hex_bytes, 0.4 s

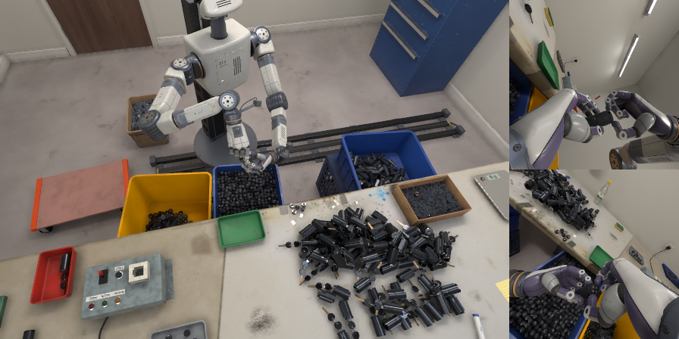R -33 895 674, 0 100 0, 30 0 -95, 12, tips 17 28 105, 17 66 108, 7 44 68, -10 42 61, -21 40 55. L -24 924 678, -83 -55 3, 4 -1 100, 21, tips 15 -31 126, 23 -68 125, 3 -67 124, -9 -36 102, -21 -38 54. Base. Camera 1808, 1 83 55, 100 -2 0

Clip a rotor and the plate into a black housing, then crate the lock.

7FC7FE777800800800FFF8008008008008008008008008008017F480D800800800800800800800800800ED97EE8007FC8008008008008008007F981A7D2800800800800800800
